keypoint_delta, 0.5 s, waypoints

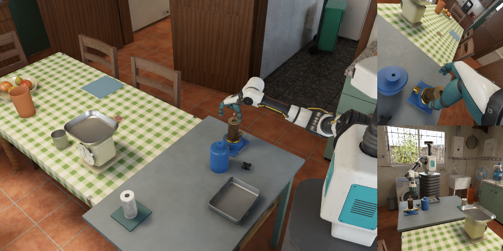R 167 1025 1326, 0 100 0, -82 0 58, 86, tips 15 -4 124, 24 97 126, 6 97 125, -10 41 66, -21 40 59. Base. Camera 1258, -2 63 78, 100 3 0

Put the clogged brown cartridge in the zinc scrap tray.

R525486548496500503503499498t500501500i500499500m500500500l500500499 B500500500
